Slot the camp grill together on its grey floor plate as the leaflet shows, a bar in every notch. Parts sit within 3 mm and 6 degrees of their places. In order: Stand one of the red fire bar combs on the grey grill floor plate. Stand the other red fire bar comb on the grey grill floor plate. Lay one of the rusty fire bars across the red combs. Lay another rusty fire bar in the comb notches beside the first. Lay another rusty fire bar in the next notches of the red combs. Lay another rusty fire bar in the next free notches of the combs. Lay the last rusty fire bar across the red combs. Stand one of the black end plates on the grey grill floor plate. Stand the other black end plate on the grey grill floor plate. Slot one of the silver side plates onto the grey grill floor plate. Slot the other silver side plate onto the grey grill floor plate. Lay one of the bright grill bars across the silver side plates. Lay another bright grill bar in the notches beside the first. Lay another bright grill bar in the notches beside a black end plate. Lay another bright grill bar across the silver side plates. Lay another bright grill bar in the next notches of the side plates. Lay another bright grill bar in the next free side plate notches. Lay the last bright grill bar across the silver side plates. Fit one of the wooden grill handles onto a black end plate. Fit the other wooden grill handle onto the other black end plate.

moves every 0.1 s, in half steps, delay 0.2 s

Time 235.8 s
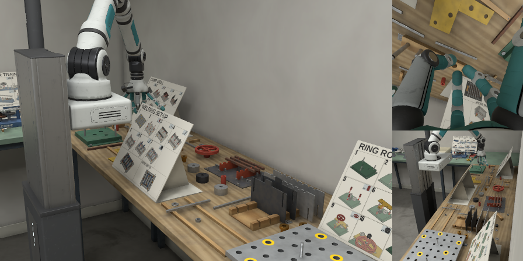C516 R428621743501600498483502598017t500484646i612463630m510514646r490513646l387463629e418489670

R399514511502470502500
R406514510500472502500
R416510509500476502500
R434508506502482502500
R454504504502488502500
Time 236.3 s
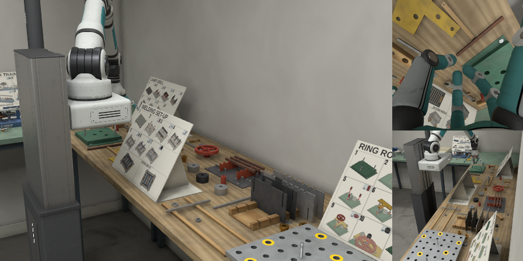C516 R399626747500600499454501589017t500484646i612463630m510514646r490513646l387463629e406492673

R478502501500494502500
R494500499500498500500
R502498498
hold
hold
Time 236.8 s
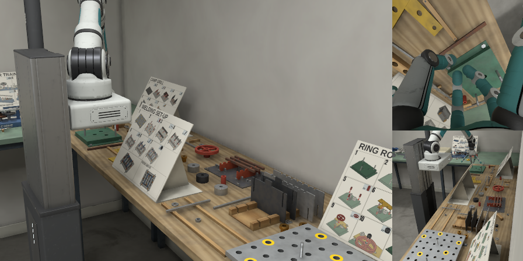C516 R393626748500600500449500586017t500484646i612463630m510514646r490513646l387463629e403494674

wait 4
R498514498
R492532499
R486552502
R482566502
R484578502
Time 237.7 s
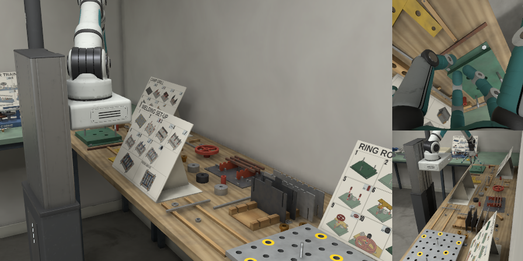C516 R392631749500600500449500586017t500484646i612463630m510514646r490513646l387463629e402498677

R488586502
R494584499
R498578498
R500564498
R502548498
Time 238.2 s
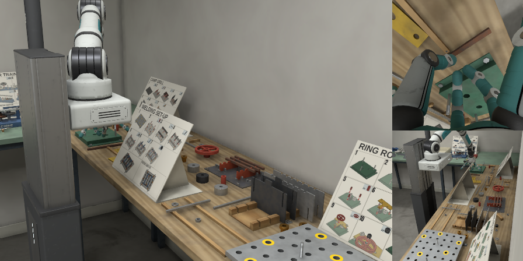C516 R389656750500600499449501586017t500484646i612463630m510514646r490513646l387463629e399514686

R502534498
R499524496
R499510496
Rt500499501r500501501
Rt500502501m499498501r502498501
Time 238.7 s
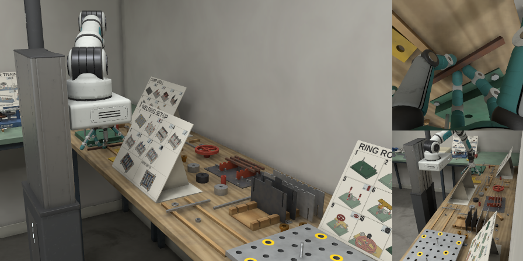C516 R389664750500600500449500586017t500484646i612463630m509513646r490513646l387463629e399520689

Rt500504501m498497501r503497501
R499504496t500505500m497496500r503496500
Rt500506500m497496500r504496500
Rt500501500m496495500r501500500
Rt500508495i498501501m496494496r505494496l502501501
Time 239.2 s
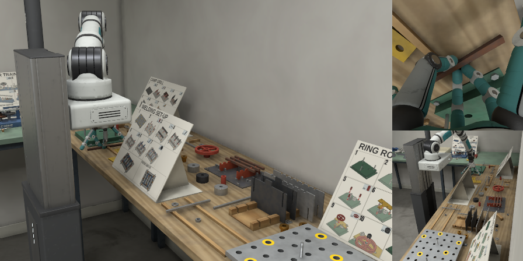C516 R389664750500600500449500586010t500487647i612463630m508511647r492511647l387463629e399520689

Rt500516489i495502505m492488490r509487490l504502504
Rt500523483i494502505m489484486r512483486l507502506
Rt500521485i494502505r511484487l507502505
Ri494502505r510484488l506502505
Ri494502505l506502505
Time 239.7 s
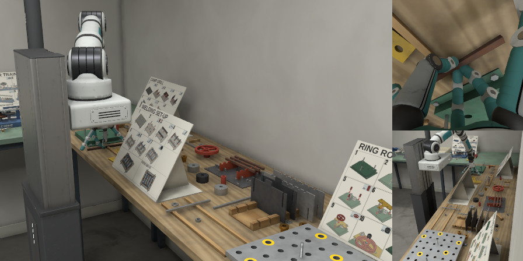C516 R389664750500600500449500586006t500489646i606466635m506509646r494509646l395466636e399520689

Ri494502504l506502504
Ri495502504l503501502
R501500496i496501502m490484488l502501501
R501494496i496501502l503501502
R501488496i499500500l504501502
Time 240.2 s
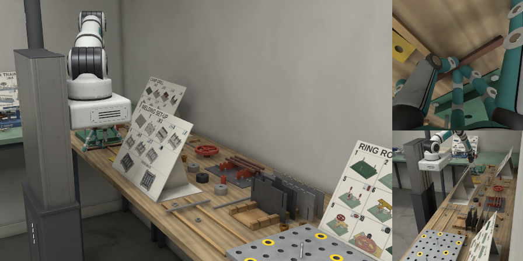C516 R389664750500600500449500586006t500489646i600468640m506509646r494509646l401468640e399520689

R502480498
R500466498i506498496r509483488l503501501
R500446498l503501502
R500424498l504501502
R502406498
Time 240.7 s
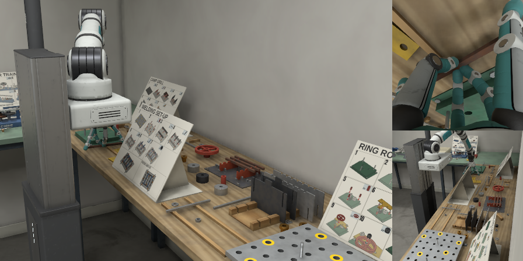C516 R389658750500600500449500586006t500489646i595469643m506509646r494509646l406469643e399515686

R516400496500504500500
R539406493500508500500
R567426489500514500500m491484488l502501500
R589452487500522500500
R601474485498526500500
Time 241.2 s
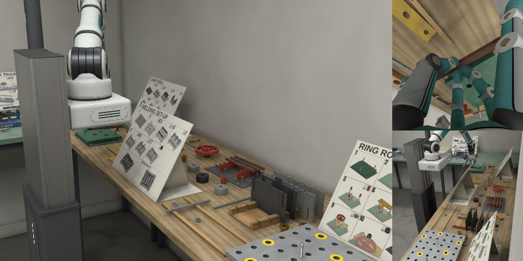C516 R397634748500600501455499589006t500489646i596469643m506509646r494509646l410471645e405497677

R605488487498526500500
R607496484500524500500
R607498484500524498500
R607498482500526498500
R607498484500526498500
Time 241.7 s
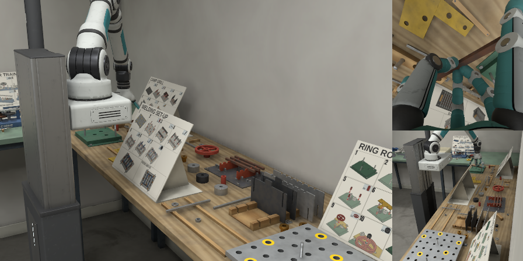C516 R425631745499600500477500597006t500489646i596469643m506509646r494509646l412471645e419494675

R607498482500526498500
R604498481500526500500
R604496475502526500500r508483488
R603496471502526498500
R600496465500526498500
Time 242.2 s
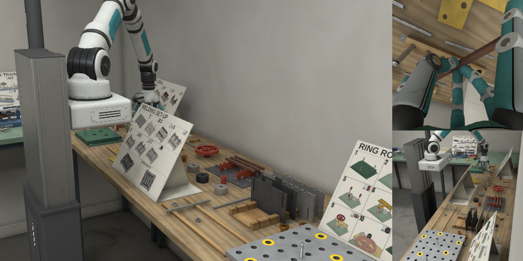C516 R455631740499600500502500600006t500489646i596469643m506509646r494509646l412471645e434494672

R598498459500528498500
R597496451500528498500
R594496446500526500500m492483488r508482488
R589496440500526500500
R586498435500528498500
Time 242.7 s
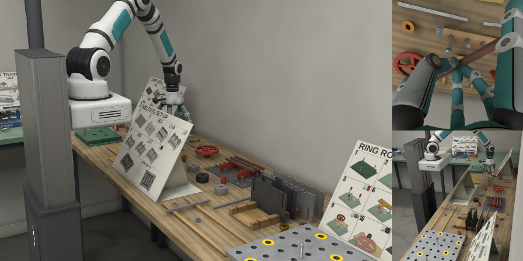C516 R481631728499600500527500596006t500489646i596469643m506509646r493509646l412471645e447494666

R582498429500528498500
R577498424500526500500
R575496422500526500500
R572496418500526498500
R570498417500526498500
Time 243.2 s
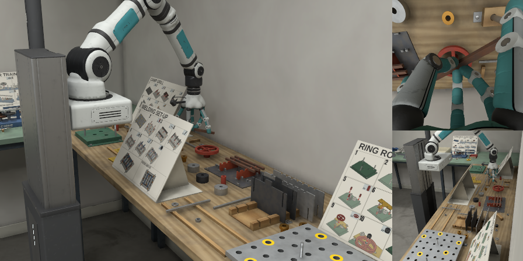C516 R504631709499600501550500586006t500489646i596469642m506509646r493509646l412471645e458493657

R570498417500526498500
R570496417498524500500
R570496417498524500500
R570498417500526498500
R570500417500526498500
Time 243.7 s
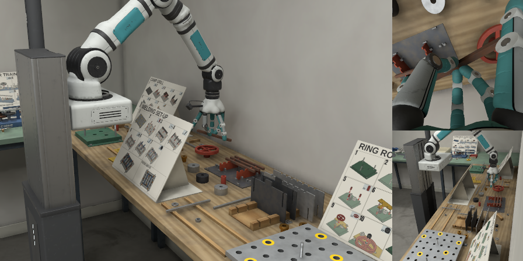C516 R521631689499600500568500574006t500489646i596469642m506509646r493509646l412471645e468493646

R563514423500524500500
R554538435500520500500
R539560455500514498500
R517574478
R503572492
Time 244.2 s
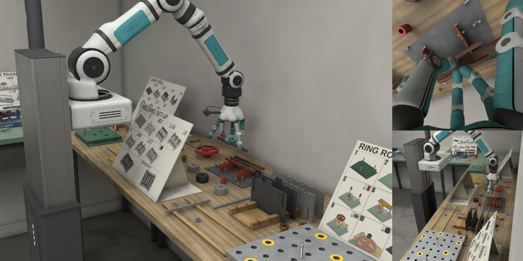C516 R538637669499600501582500557006t500489646i596469642m506509646r493509646l412471645e478499638

R500556498
R498532498
R498510498500500500500t500521486m493483488r507482488
hold
hold
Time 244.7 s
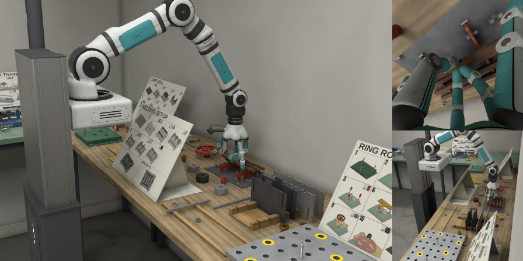C516 R539652667500600500583500556006t500489646i596469642m506509646r493509646l412471645e483508640

hold
hold
hold
R498498500
hold
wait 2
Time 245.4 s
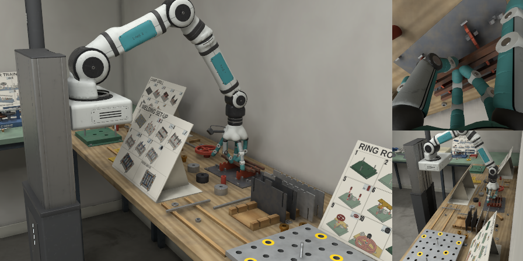C516 R539652668500600500583500556006t500489646i597469642m506508646r493508646l412471645e483508640

R498500498498500498500
R498502498496498497500
R498506498496498497500
R498508498496498497500m494483489
R500510498
R500508498
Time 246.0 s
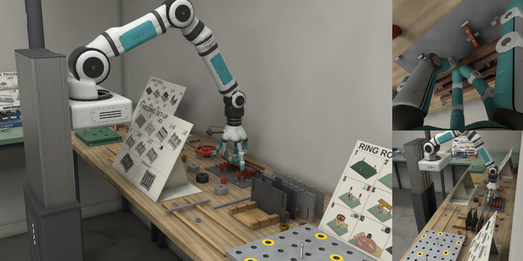C516 R539654667502600497582500557006t500488646i597469642m506508646r493508646l412471645e483509642

R499504496
hold
R498500498
hold
Rt500517489m495488492r506487491
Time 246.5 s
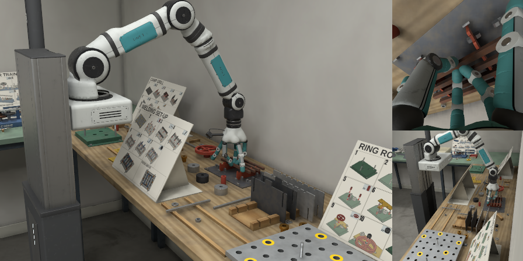C516 R539655667502600497582500557006t500488646i597469642m506508646r493508646l412471645e484510642

Rt500506497i501500500m499496498r502495498
R500498498t500499500m501500500r500501500
R500496498m501501500
Rt500500499r499501500
R500496498i499500501m501501500r499501500
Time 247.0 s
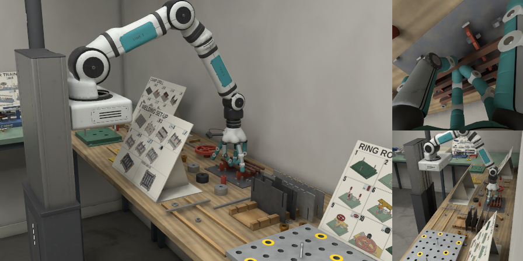C516 R539655667502600497582500557009t500485647i597469642m507509646r493509646l412471645e483510642

Rt500498499i502499499m502503500r497504500l496499498
R498494498i503499498m503504500
R498494498r497504500
R500492498m501502501r498504501l498499499
R500490498
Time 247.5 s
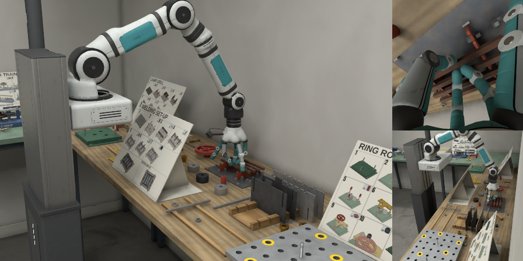C516 R539654667502600497582500557015t500484646i599468641m509512645r490511645l408470643e483510642

R500488498i503499498r500501501l497499499
R500486498i508497494l489496494
R500490498m500501500l486496491
Rl486496490
Ri504499496l490497493
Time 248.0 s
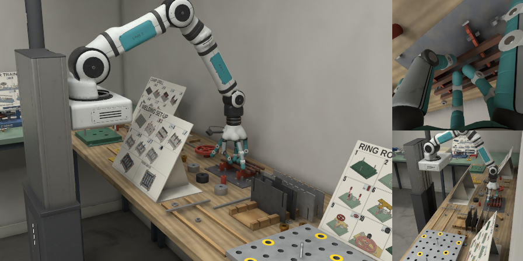C516 R539652667502600497582500557017t500483646i604466637m510513646r490514646l398467638e482508641

Ri504499496l494498495
R500494498l497499497
R500480498l498499498
R498460498
R498436496
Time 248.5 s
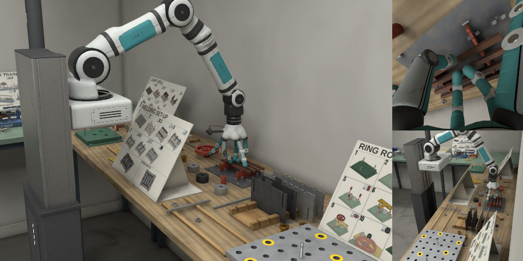C516 R539650668502600497582500557018t500483646i605466636m510514646r490514646l388464630e482507641

R499416490500504500500
R500410472500512498500
R498414452499520496500
R500428434497526494500
R500442421497532494500
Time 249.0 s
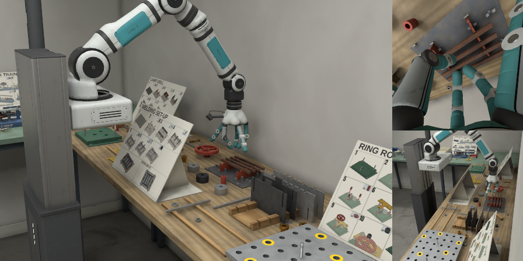C516 R539632664504600496585499552018t500483646i605466636m510514646r490514646l387463629e474492635

R501454415497534494500
R501460415495536495500
R499466415495536495500
R499472415495534493500
R499478415493534493500
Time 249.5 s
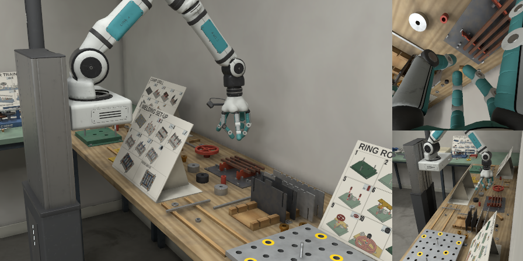C516 R539617640508599491598494520018t500483646i605466636m510514646r490514646l387463629e467482623

R500484417493534495500
R500492417493534495500
R502494417493536495500
R502498417492536497500
R499500415492534497500
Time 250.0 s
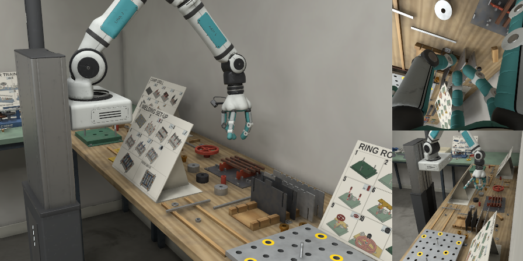C516 R539614617509598483599489488018t500483646i605466636m510514646r490514646l387463629e464478615

R500504417491534495500
R500506417491534495500
R502506417492534497500
R502506417492534497500
R500508417492536499500
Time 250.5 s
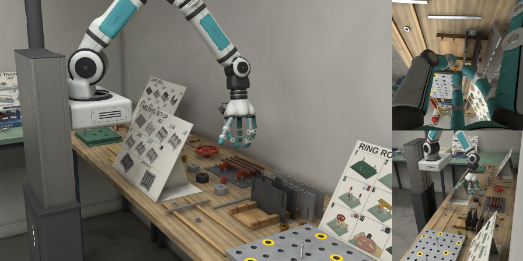C516 R539615594505596474589484458018t500483646i605466636m510514646r490514646l387463629e467480608

R502508417492536499500
R502506417492534499500
R500506417492534499500
R500506417492534499500
R502508417490534501500
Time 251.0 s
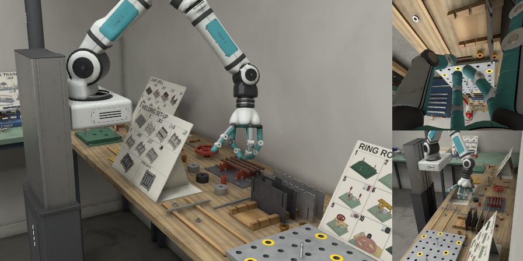C516 R540617574497594467573480435018t500483646i605466636m510514646r490514646l387463629e472484600

R502508417490534501500
R500508417492534501500
R500506417492534501500
R500506417492536503500
R500506419492536503500
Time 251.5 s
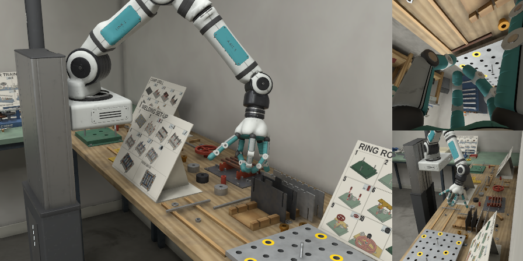C516 R540620549483591463546475415018t500483646i605466636m510514646r490514646l387463629e478493590

R502510419492534503500
R501528425492530503500
R500550436494526503500
R499566462496516502500
R498572484
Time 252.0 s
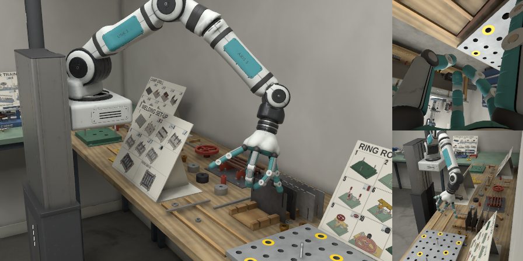C516 R540627528468588466519471406018t500483646i605466636m510514646r490514646l387463629e485507578

R496560499
R496542501
R498522502
hold
hold
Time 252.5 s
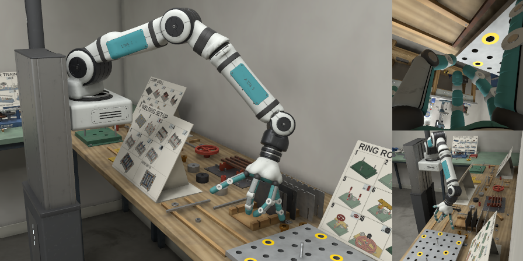C516 R540641526467588466517470406018t500483646i605466636m510514646r490514646l387463629e490518575

R496496501
R498500500
R500514502
R503528506
R505538507
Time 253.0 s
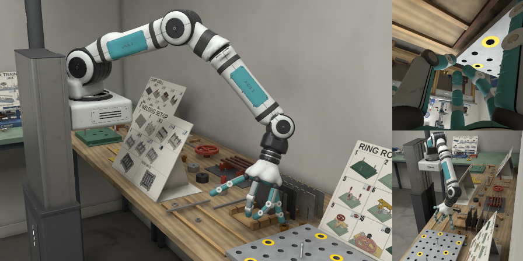C516 R540642526467588466517470406018t500483646i605466636m510514646r490514646l387463629e490519575

R505538505
R502530504
R500522502
R496518501
R496516501
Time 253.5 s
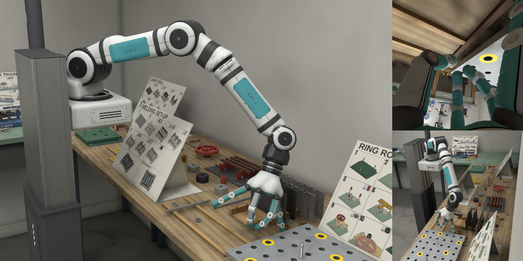C516 R542652527467588466517470406018t500483646i605466636m510514646r490514646l387463629e493527575

R492510497
R485502494
R483496492
R483496492i505498495
R483498492500502500500i506498495
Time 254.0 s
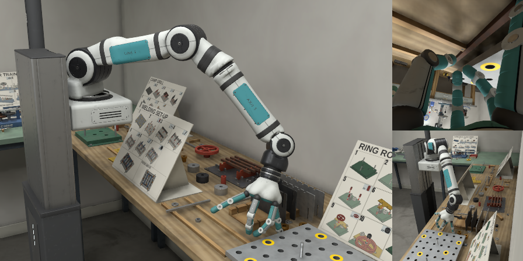C516 R539654526467588466517470406018t500483646i606466635m510514646r490514646l387463629e492527574

R483498492i507498494
R483498492i506498494
R485498494
R490496497
R494498499
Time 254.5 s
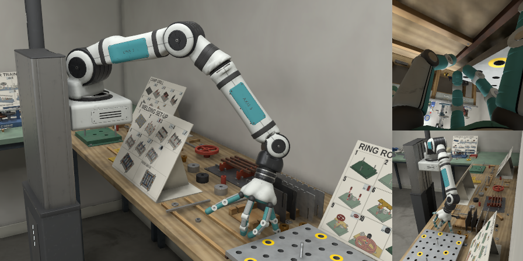C516 R536654524467588466516470406018t500483646i611464630m510514646r490514646l387463629e491526573

Ri505499495
R498498500i506498494
Ri505499495
Ri503499497
R496498502
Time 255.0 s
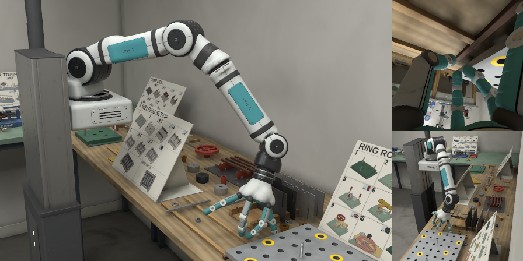C516 R535654524467588466516470406018t500483646i612464630m510514646r490514646l387463629e491525573

hold
Ri502499498
hold
Ri501500499
hold
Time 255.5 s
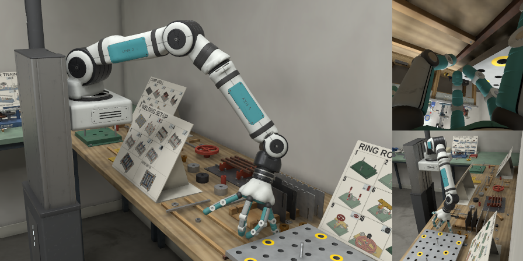C516 R535654524467588466516470406018t500483646i613463629m510514646r490514646l387463629e491525573

R494498499
R485500494
R478500487
R476500485
R476500483i499500501
R476498483i498500501
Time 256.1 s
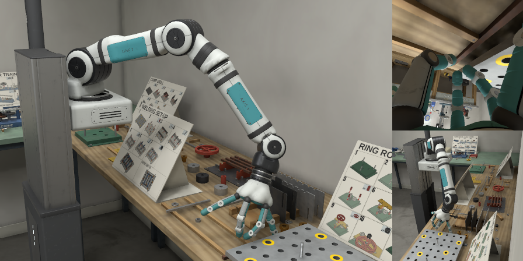C516 R532655522467588466516470406018t500483646i614463628m510514646r490514646l387463629e490524571

R473498481i498500502
R471498481i498500502
R471498481
R472498483i499501501
R474498483i500501500
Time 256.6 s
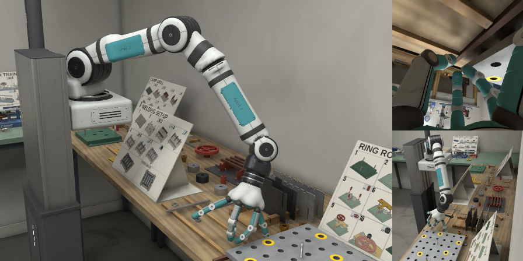C516 R525655517467588466516470406018t500483646i614463628m510514646r490514646l387463629e487521568

R474498485
R474498485
R474498485
R474498487i502499498
R476498487
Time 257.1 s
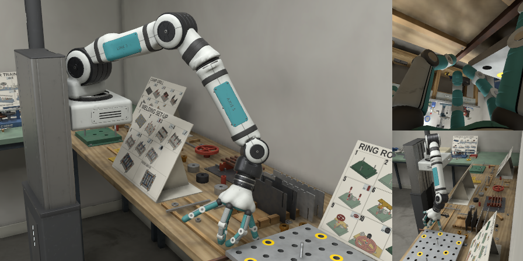C516 R518655512467588466516470406018t500483646i612464630m510514646r490514646l387463629e485519565

R476498487i502498497
R476498485i500499499
R476496487
R479496491i502499498
R485492494i503499497
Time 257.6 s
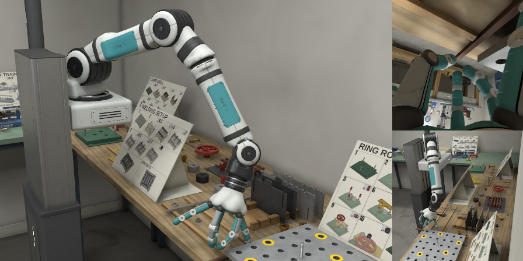C516 R513655509467588466516470406018t500483646i610464631m510514646r490514646l387463629e482517562

R496488499i503499496
R500474502i503500497
R500454502i502500498
R498432502
R498412500
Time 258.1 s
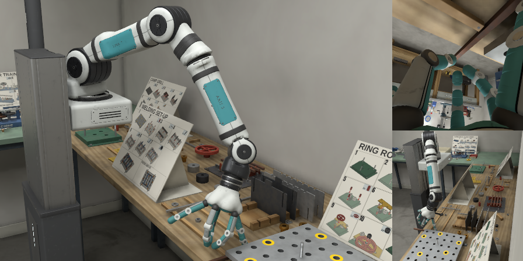C516 R511649508467588466516470406018t500483646i610464631m510514646r490514646l387463629e480513562

R498400500502498498500i502499498
R498396502503494496500
R498416502509490493500
R498454502519484488500i504499496
R498486502522478485500
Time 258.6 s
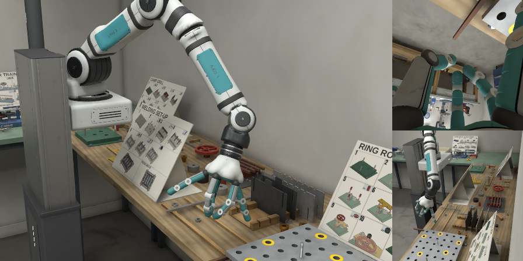C516 R512627508471590467519471406018t500483646i610464632m510514646r490514646l387463629e470495568

R498500502522476483500
R501506504524478483500
R499508504526478485500
R498506502525478487500
R500504502523478489500
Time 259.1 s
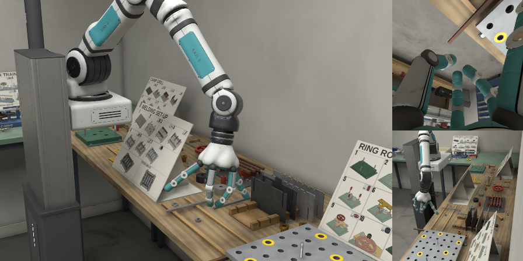C516 R512625509491598485536489407018t500483646i610464632m510514646r490514646l387463629e463490564

R501504504519482492500
R501502504515488492500
R500500502509492495500
R498500502
hold
